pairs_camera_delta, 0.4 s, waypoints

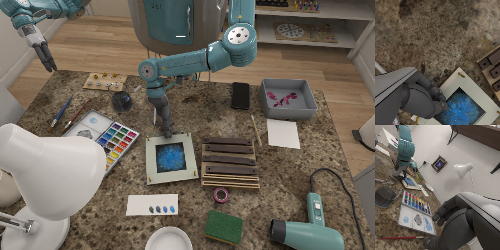R -477 -209 784, 18 80 57, 50 42 -75, 34, tips 15 23 124, 21 71 126, 5 71 125. L -69 31 769, 14 96 -23, -4 -23 -97, 0, tips 17 -41 124, 22 -54 125, 9 -53 126. Base. Camera 672, 0 -60 -80

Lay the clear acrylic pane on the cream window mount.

R: position x=+0 y=+0 z=-1 rotation rx=+0.6 ry=+0.1 rz=+0.7 grip=+1 thumb thumb_x=-1 thumb_y=-1 thumb_z=+1 index index_x=+0 index_y=+0 index_z=+0 middle middle_x=-1 middle_y=+0 middle_z=+0 | L: position x=+0 y=-2 z=-2 rotation rx=+7.4 ry=-0.8 rz=+0.6 grip=+2 thumb thumb_x=+0 thumb_y=+3 thumb_z=+0 index index_x=+0 index_y=-3 index_z=-1 middle middle_x=+2 middle_y=-3 middle_z=+0 | base forward=+0 left=+1 turn_left=+0.0
